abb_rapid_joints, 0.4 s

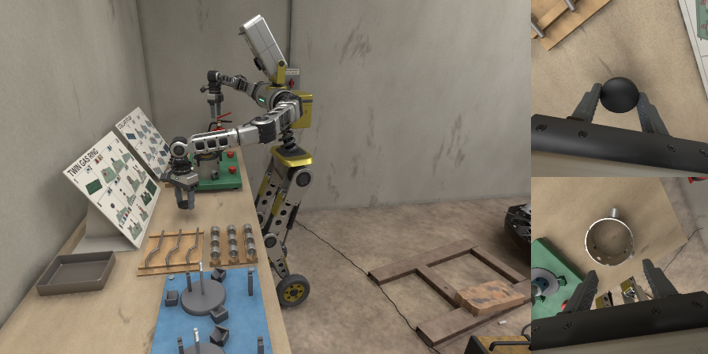R joints 112 84 -93 133 -75 102 -96, 290 -310 206, 0 0 -100, -55 -84 0, 67. L joints 81 52 -88 58 -92 82 -138, 534 434 53, 0 0 -100, 58 -81 0, 53. Torso joints 426. Base. Camera 562 1429 571, -29 -87 -40, -95 31 1
T_ROB_R: MoveAbsJ [112.1,83.7,-92.9,133.2,-75.0,102.3,-95.7], vmax, fine, tool0;
T_ROB_R: g_MoveTo 66.9;
T_ROB_L: MoveAbsJ [81.2,51.9,-88.4,57.9,-91.7,82.5,-138.3], vmax, fine, tool0;
T_ROB_L: g_MoveTo 52.5;
Set_torso [426.3];
Set_base [0.0,0.0,0.0];

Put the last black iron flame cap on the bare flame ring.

T_ROB_R: MoveAbsJ [112.1,83.7,-92.9,133.3,-75.0,102.3,-95.7], vmax, fine, tool0;
T_ROB_L: MoveAbsJ [90.9,54.1,-85.8,67.7,-91.3,94.6,-130.8], vmax, fine, tool0;
T_ROB_L: g_MoveTo 42.5;
